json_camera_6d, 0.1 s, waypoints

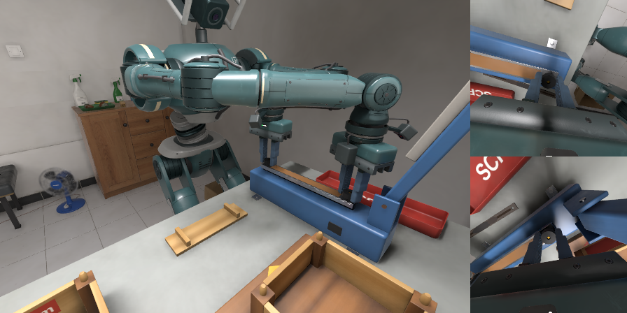R 247 76 464, 1 91 41, 30 38 -87, 25. L 97 9 625, 2 91 40, -68 -28 68, 26. Base. Camera 1149, -2 -91 -40
{"right": {"position": [0.247, 0.076, 0.464], "rotation": [0.954, -0.132, 0.271, 0.301, 0.385, -0.873], "gripper": 0.025}, "left": {"position": [0.097, 0.009, 0.625], "rotation": [-0.735, 0.288, -0.614, -0.678, -0.283, 0.678], "gripper": 0.026}, "base": [0.000, 0.000, 0.000]}

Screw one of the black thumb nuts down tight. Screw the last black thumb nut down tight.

{"right": {"position": [0.247, 0.076, 0.464], "rotation": [1.000, -0.009, -0.004, 0.000, 0.397, -0.918], "gripper": 0.013}, "left": {"position": [0.098, 0.008, 0.625], "rotation": [-0.904, 0.196, -0.379, -0.426, -0.357, 0.831], "gripper": 0.013}, "base": [0.000, 0.000, 0.000]}
